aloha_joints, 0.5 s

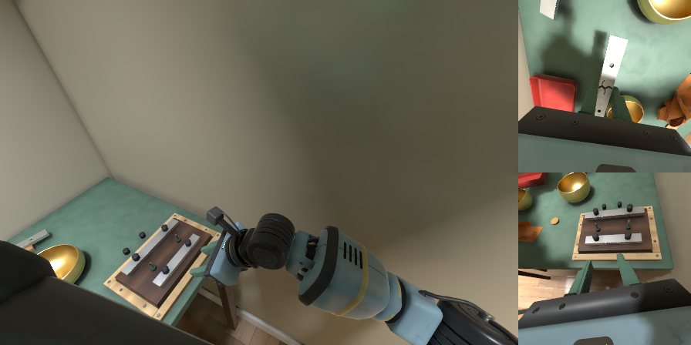R joints 66 1 -77 97 60 -57 -8, 322 228 961, -6 74 -67, 100 8 0, 44. L joints 52 130 -97 101 123 -42 -54, 34 696 953, 0 -1 -100, -13 -99 1, 23. Torso joints 494. Base. Camera 126 27 1428, 73 24 -64, 32 -95 0
[0.908, 2.261, -1.687, 1.766, 2.153, -0.727, -0.935, 0.21, 1.157, 0.011, -1.339, 1.691, 1.050, -0.989, -0.146, 0.40, 0.494, 0.000, 0.000, 0.000]

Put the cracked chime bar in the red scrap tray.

[1.178, 2.186, -1.908, 1.285, 2.281, -0.943, -1.343, 0.00, 1.158, 0.011, -1.339, 1.690, 1.050, -0.989, -0.146, 0.40, 0.494, 0.000, 0.000, 0.000]
